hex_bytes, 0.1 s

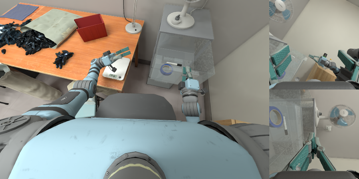R 295 416 305, 20 8 98, 2 -100 8, 0. L -49 381 394, 89 -46 -1, -27 -49 -83, 120. Camera 655, 0 92 40, 100 0 0

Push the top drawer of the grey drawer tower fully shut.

7FC7577DE8457CB7FDFF4800800800800800800000
